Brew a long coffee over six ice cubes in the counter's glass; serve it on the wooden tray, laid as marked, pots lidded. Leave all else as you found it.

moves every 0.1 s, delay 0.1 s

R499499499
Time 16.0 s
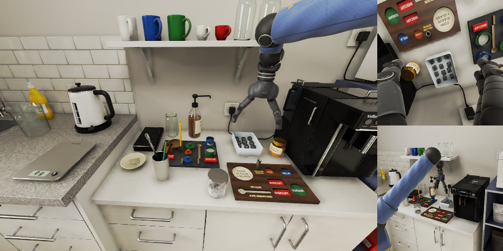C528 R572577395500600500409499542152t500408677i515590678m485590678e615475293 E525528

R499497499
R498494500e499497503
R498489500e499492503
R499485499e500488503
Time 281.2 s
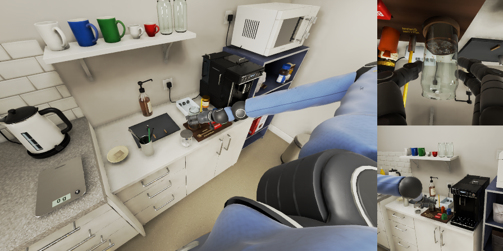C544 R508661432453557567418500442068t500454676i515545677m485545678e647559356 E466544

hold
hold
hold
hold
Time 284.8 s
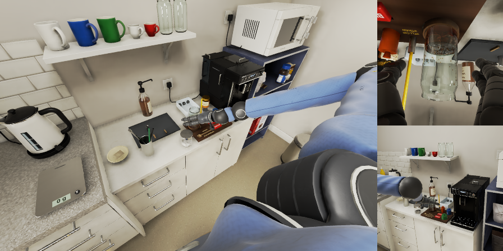C544 R509661431453557567418500442148t500414677i515585678m485584678e650560352 E466544

R517477473500500499500
R522476473500497497500e530508458
R528483479500492491500e526494463
R539486485500485483500
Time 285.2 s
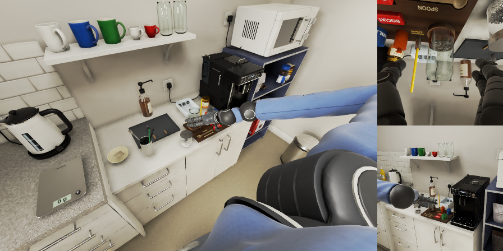C544 R515654423453558566419501442148t500414677i515585678m485584678e659565341 E466544

R557487488500477475500
R571490492500472470500
R570497499500472472500
R555504507499475476500e508499485
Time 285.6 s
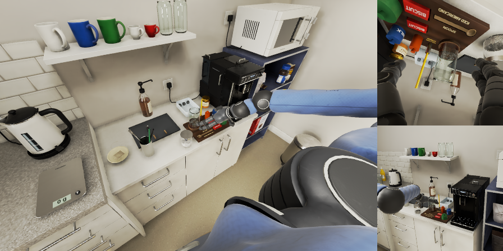C544 R537652419456572553445524420148t500414677i515585678m485584678e669562322 E466544

R546509513499476478500
R546511515499476478500
R546514514499475479500
R545515514498474480500
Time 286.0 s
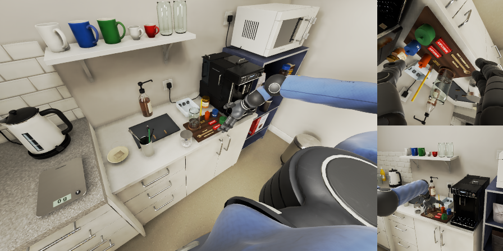C544 R558657424464585538487535407148t500414677i515585678m485584678e669560323 E466544

R545519514498474480500e489499521
R541523513498475480500e487501524
R537528511497476481500
R529529509497479484500
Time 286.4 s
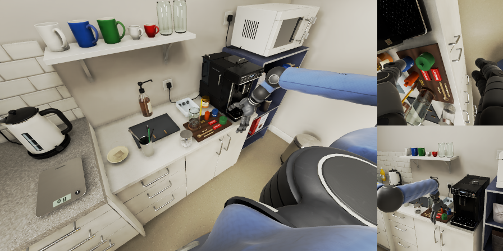C544 R578667430478595524532530410148t500414677i515585678m485584678e664560332 E466544

R517527505498485488500
R507520501499491492500
R502509499500496496500
hold
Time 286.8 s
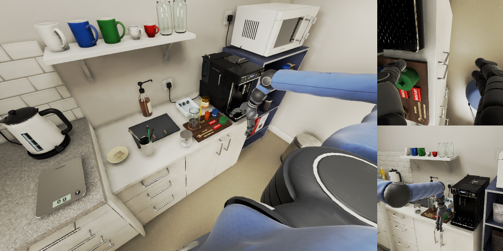C544 R585677432488598517554521418148t500414677i515585678m485584678e661560337 E466544

hold
R499499499
hold
hold
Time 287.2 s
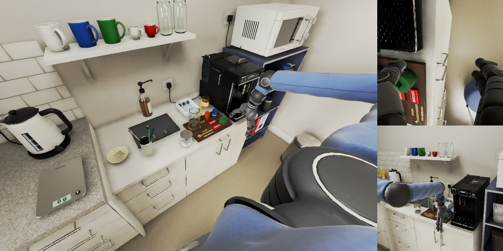C544 R585678432488598517554521418148t500414677i515585678m485584678e660560338 E466544

R499499499
R499499499
hold
hold
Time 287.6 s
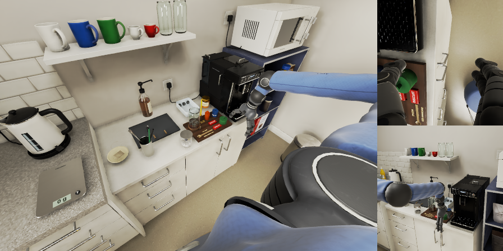C544 R585678432488598517554521418148t500414677i515585678m485584678e660560338 E466544

R497503508
R495509515
R496517511
R500520503
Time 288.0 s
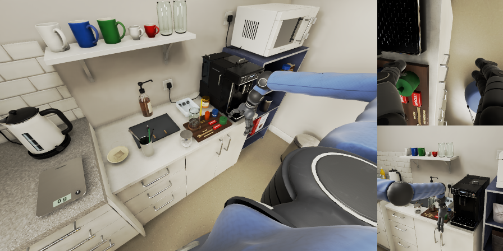C544 R583681436488598517554521418148t500414677i515585678m485584678e657560343 E466544

R507512498
R513502497
R516498496
R516499497
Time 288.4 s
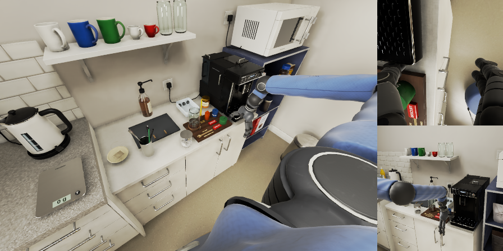C544 R587686436488598517554521418148t500414677i515585678m485584678e658560341 E466544

R515499497
R516499497
R517499497
R516499497
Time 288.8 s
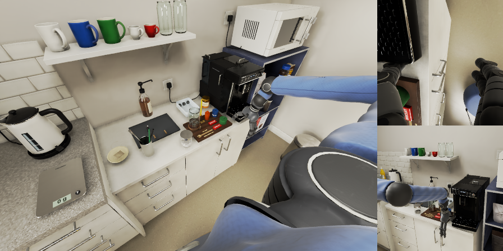C544 R594687435488598518554521419148t500414677i515585678m485584678e661559337 E466544

R514498497
R511497497
R502490498
R493481499e499502499
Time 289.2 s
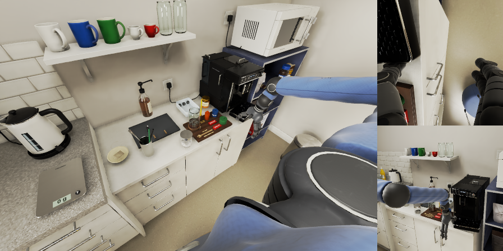C544 R600686435488598517554521418148t500414677i515585678m485584678e662559335 E466544

R491474502e499503502
R494473508e497503503
R495483521501500501500
R494494533502500502500
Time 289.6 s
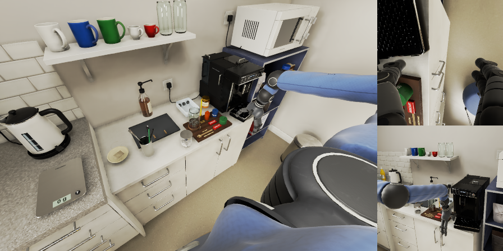C544 R597676438488598518554522418148t500414677i515585678m485584678e662560336 E466544

R494500538503500502500
R493501537503500501500
R492501531
R491502524
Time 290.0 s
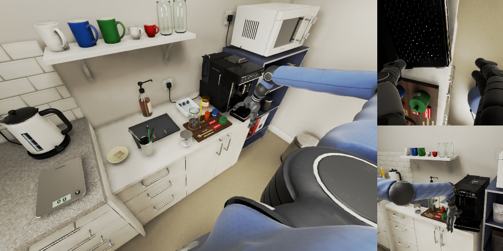C544 R594677454486597521553525419148t500414677i515585678m485584678e654560346 E466544

R494501512501500500500
hold
R500498498
hold
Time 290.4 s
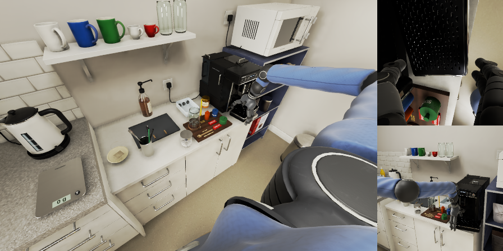C544 R592678459486597521553526419148t500414677i515585678m485584678e652560349 E466544

R499500499
R498506501
R498513502
R504514504500499500500
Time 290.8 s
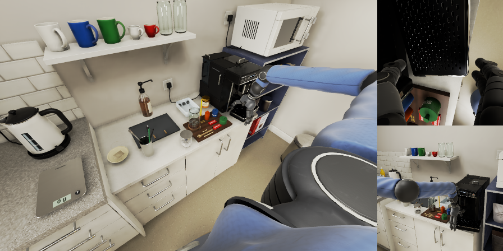C544 R592680460486597521553526419148t500414677i515585678m485584678e651561351 E466544

R511510506500497500500
R516503508500496499500
R518498510500495499500
R520497510499495499500
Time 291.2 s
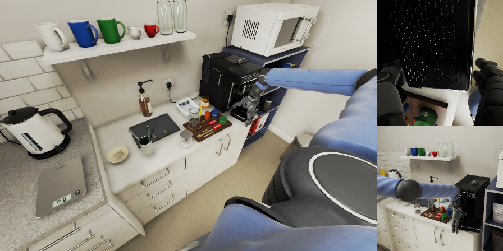C544 R597685463485597520557525422149t500413676i515585678m485584678e649561352 E466544

R521497508499495499500
R522497505499494499500
R522496501498494498500
R517496494498496498500
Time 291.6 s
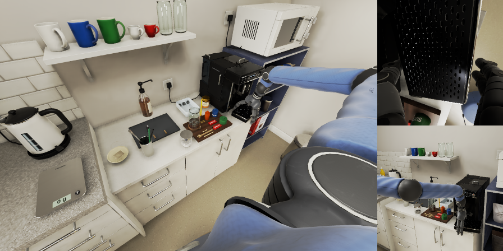C544 R606684466485597517565523427149t500413676i515585678m485584678e648562354 E466544

R510496488498498498500
R506496490499499498500t500502501
hold
hold
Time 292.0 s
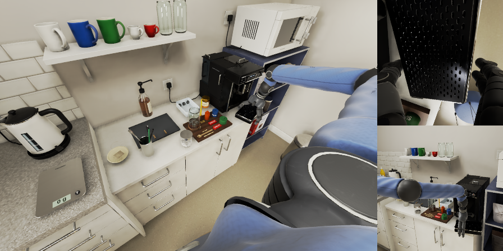C544 R610683463487598514568519429148t500414677i515585678m485584678e649561352 E466544

hold
R501494507497494497500
R503489514495488495500
R501491511496491496500t500499500
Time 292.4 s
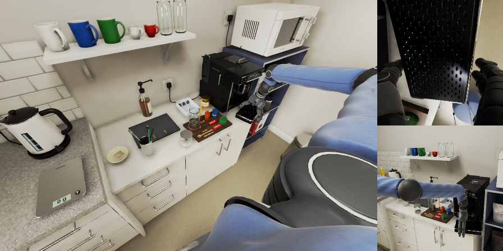C544 R610682466489599511572516433147t500415677i515585678m485584678e644562358 E466544

hold
hold
hold
hold
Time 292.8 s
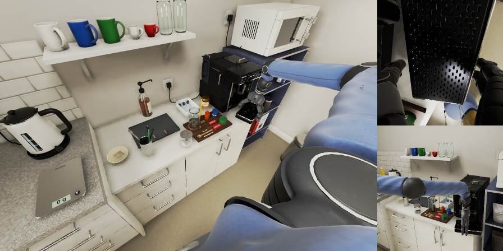C544 R611681467491599508576512436148t500414677i515585678m485584678e643562359 E466544

hold
Rt500508500i500492500m500492500
Rt500512500i500488500m500489500
Ri500489500m500489500
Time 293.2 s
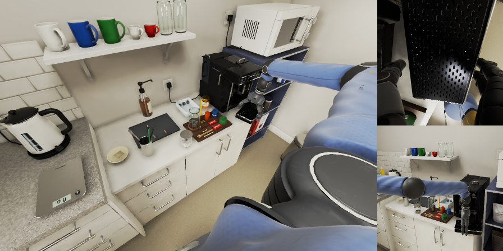C544 R611681467491599508576512436139t500418677i515580678m485579679e643562359 E466544

Rt500507500i500489500m500489500
Rt500499500i500500501m500501500
R499497499t500505502i500494501m500495501
Rt500517504i500487502m500488502
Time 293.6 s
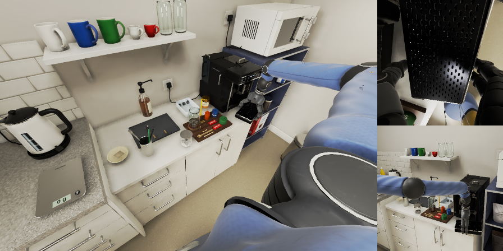C544 R611681467491599508576512436129t500422677i515574678m485573678e643562359 E466544

Rt500525503i500480502m500481502
hold
Rt500527501i500477501m500478501
Rt500526501
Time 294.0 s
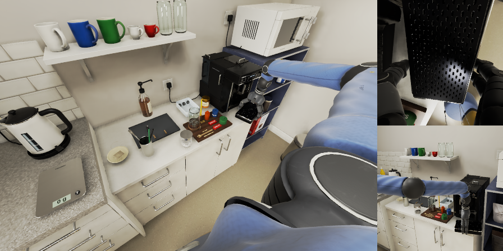C544 R611681467490599508576512436125t500425678i515572679m485572679e643562359 E466544

hold
hold
hold
hold
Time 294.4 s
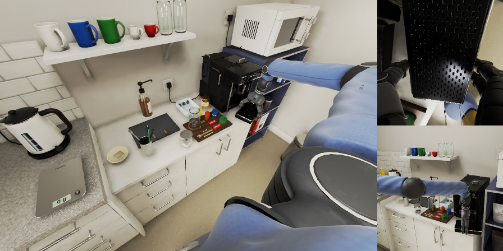C544 R611681467491599508576512436124t500425677i515572678m485571679e643562359 E466544

R500497498
hold
hold
hold
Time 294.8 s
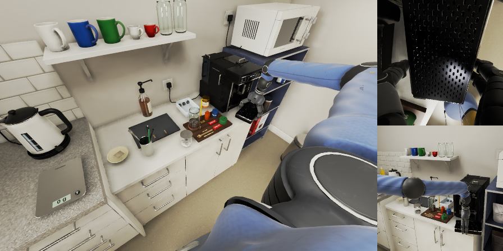C544 R611681467491599508576512436124t500425677i515572679m485571679e643562359 E466544

R506496488
R512495477500501500500
R517494467500502500500
R518493462500503501500
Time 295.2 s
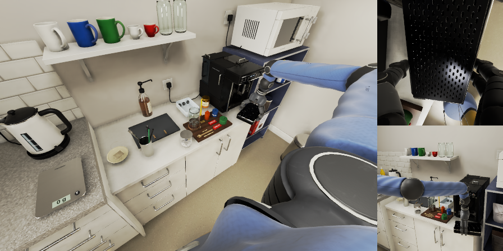C544 R615680461491599508575512436124t500425677i515572679m485571679e650561351 E466544

R515491456500504501500
R510491450500505500500e526499463
R500493448499505500500e523501464
R490495450499505501500e519501467
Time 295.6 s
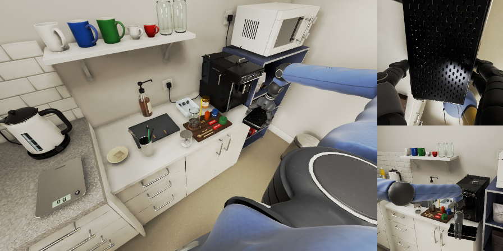C544 R620678442491599508571512431124t500425677i515572679m485571679e662560334 E466544

R478496453499506501500e515500475
R468497455499507501500e510500481
R458497458499508500500e505502491
R450496463499508501500
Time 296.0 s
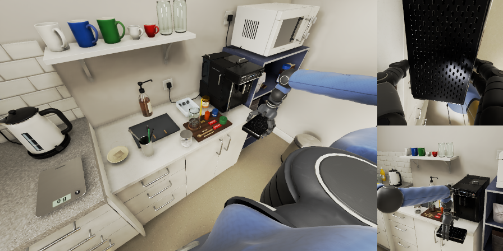C544 R610678422491599509564512424124t500425677i515572679m485571679e668560324 E466544

R445498466499508501500
R443499468499508501500
R442499470499508500500
R442498472499508500500e486503524
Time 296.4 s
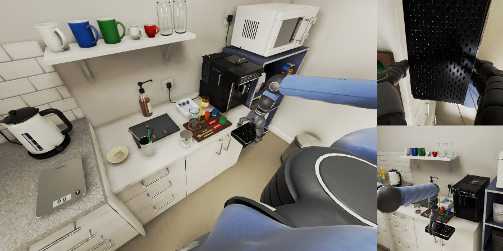C544 R587678408492599509553512416124t500425677i515572679m485571679e665559329 E466544

R440498473499508501500e483504529
R441498474499509501500e480502533
R442498473499509500500
R442498472499509500500
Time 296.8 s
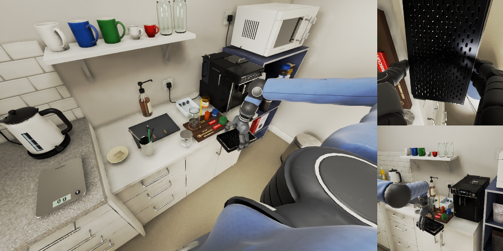C544 R561678396493599509541511409124t500425677i515572679m485571679e656560344 E466544

R442498471499509500500
R443498469499509500500e464502543
R444498468499509500500e460500544
R445497466499509500500e455500544
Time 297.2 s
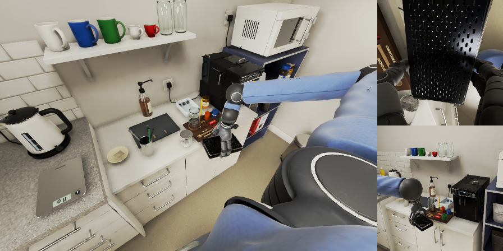C544 R537679384494599509528510405124t500425677i515572679m485571679e640562363 E466544

R447497465500510500500e449503543
R448497464499510500500e445506541
R451497464499510500500e441504539
R452496464499510500500
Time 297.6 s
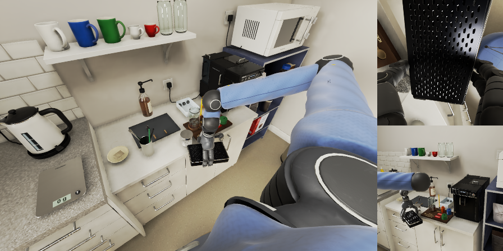C544 R514678368495599509513510401124t500425677i515572679m485571679e614563382 E466544

R453496465500509499500
R454495466499509499500
R455496467499510500500e430503524
R456496468500510500500e428501520
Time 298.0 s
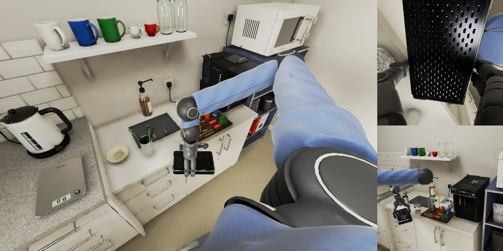C544 R494677354497600509498509400124t500425677i515572679m485571679e582564396 E466544

R455495469499509499500e425502515
R453495471499509499500e427502511
R452495473499510499500e428502506
R447493476500511500500e428499502
